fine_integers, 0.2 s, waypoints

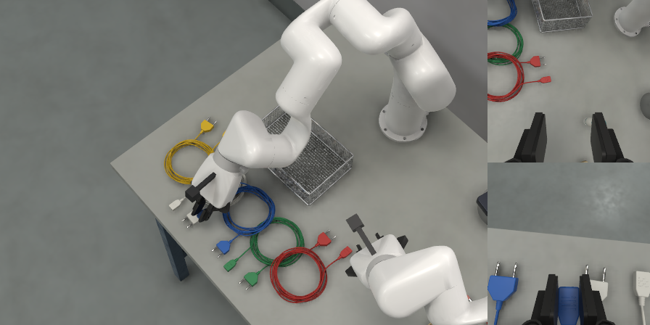R 648 -336 85, 61 18 -78, 29 -96 1, 17. L 425 22 336, -27 -58 -77, -95 5 30, 37. Camera 889 448 1880, -19 -42 -89, -87 49 -4
64824,-33629,8505,-28452,-4239,-10140,1680,42538,2158,33591,17925,-17052,2808,3702

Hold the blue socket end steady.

60495,-39996,10498,-27875,-6137,-9439,9,44209,-1950,30838,19413,-16117,3918,3702
